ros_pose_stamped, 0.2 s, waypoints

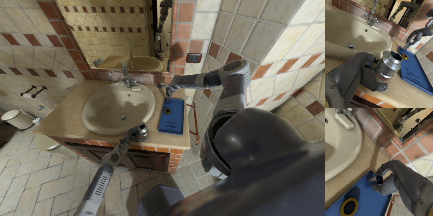R 602 -459 88, 0 0 -100, 90 -43 0, 25, tips 15 27 124, 24 66 125, 6 68 125, -10 40 63, -21 40 57. L 459 -136 28, -11 -86 -50, -99 13 0, 48, tips 15 -3 124, 15 -90 126, 7 -43 74, -10 -40 66, -21 -39 59. Base. Head -35 48. Camera 99 -47 671, 55 -38 -75, -57 -82 0
right_pose: {position: {x: 0.6021, y: -0.4589, z: 0.0879}, orientation: {x: -0.846, y: -0.533, z: -0.001, w: 0.000}}
right_gripper: {position: 0.0251}
right_thumb: {thumb_x: 0.0153, thumb_y: 0.0270, thumb_z: 0.1239}
right_index: {index_x: 0.0240, index_y: 0.0659, index_z: 0.1250}
right_middle: {middle_x: 0.0064, middle_y: 0.0683, middle_z: 0.1251}
right_ring: {ring_x: -0.0096, ring_y: 0.0399, ring_z: 0.0631}
right_little: {little_x: -0.0212, little_y: 0.0396, little_z: 0.0566}
left_pose: {position: {x: 0.4591, y: -0.1358, z: 0.0277}, orientation: {x: 0.573, y: -0.651, z: 0.329, w: 0.375}}
left_gripper: {position: 0.0485}
left_thumb: {thumb_x: 0.0152, thumb_y: -0.0031, thumb_z: 0.1244}
left_index: {index_x: 0.0147, index_y: -0.0899, index_z: 0.1257}
left_middle: {middle_x: 0.0066, middle_y: -0.0432, middle_z: 0.0738}
left_ring: {ring_x: -0.0099, ring_y: -0.0401, ring_z: 0.0658}
left_little: {little_x: -0.0211, little_y: -0.0394, little_z: 0.0591}
base: {forward: 0.0000, left: 0.0000, turn_left: 0.000}
head: {pan: -0.604, tilt: 0.839}

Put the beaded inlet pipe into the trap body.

right_pose: {position: {x: 0.5986, y: -0.4504, z: 0.1026}, orientation: {x: -0.846, y: -0.533, z: -0.001, w: 0.000}}
right_gripper: {position: 0.0101}
right_thumb: {thumb_x: 0.0159, thumb_y: 0.0374, thumb_z: 0.1211}
right_index: {index_x: 0.0229, index_y: 0.0588, index_z: 0.1233}
right_middle: {middle_x: 0.0063, middle_y: 0.0629, middle_z: 0.1234}
right_ring: {ring_x: -0.0097, ring_y: 0.0400, ring_z: 0.0609}
right_little: {little_x: -0.0202, little_y: 0.0406, little_z: 0.0546}
left_pose: {position: {x: 0.4590, y: -0.1358, z: 0.0278}, orientation: {x: 0.572, y: -0.650, z: 0.329, w: 0.375}}
left_thumb: {thumb_x: 0.0148, thumb_y: -0.0029, thumb_z: 0.1244}
left_index: {index_x: 0.0147, index_y: -0.0906, index_z: 0.1256}
left_middle: {middle_x: 0.0066, middle_y: -0.0434, middle_z: 0.0736}
left_ring: {ring_x: -0.0099, ring_y: -0.0402, ring_z: 0.0654}
left_little: {little_x: -0.0216, little_y: -0.0394, little_z: 0.0583}
